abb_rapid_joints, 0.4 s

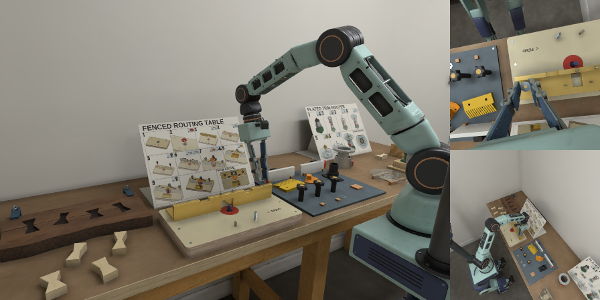R joints -28 37 -17 85 12 77 3, 482 144 106, -29 -4 -96, -10 100 -2, 24. Torso joints 285. Base. Camera -291 760 474, 82 -50 -28, -51 -86 2
MoveAbsJ [-28.0,36.8,-17.3,85.0,11.8,77.2,2.6], vmax, fine, tool0;
g_MoveTo 23.8;
Set_torso [284.9];
Set_base [0.0,0.0,0.0];

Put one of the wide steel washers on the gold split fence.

MoveAbsJ [-28.3,42.0,-18.6,81.8,16.0,77.1,6.2], vmax, fine, tool0;
g_MoveTo 20.2;
Set_base [0.0,0.1,0.0];
